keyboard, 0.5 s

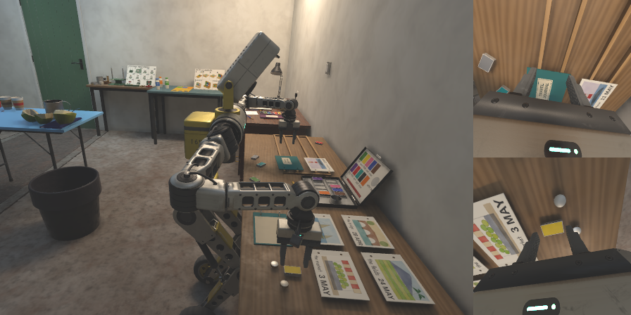R 182 552 603, 0 100 0, -100 0 9, 53. L 305 499 1483, 1 100 0, 100 -1 -5, 60. Base. Camera 596, 2 38 93, 100 -4 0

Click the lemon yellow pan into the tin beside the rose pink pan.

R> f13 w1
